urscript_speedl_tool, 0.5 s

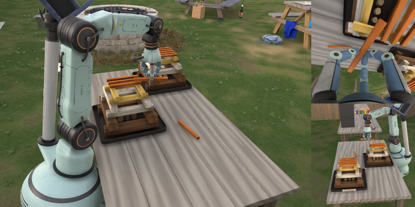R -12 505 1077, 0 100 6, -7 -6 100, 10, tips 0 -18 146, 7 8 143, -6 8 142. Base. Camera 763, 1 52 86, 100 -2 0

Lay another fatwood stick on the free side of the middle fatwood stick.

speedl(in_tool([0.199, -0.005, 0.008, 0.01, 0.02, -0.45]), a=5)
rq_move(255)
set_thumb([0.000, 0.000, 0.000])
set_index([0.000, 0.000, 0.000])
set_middle([0.000, 0.000, 0.000])
set_base([0.000, 0.000, 0.000])
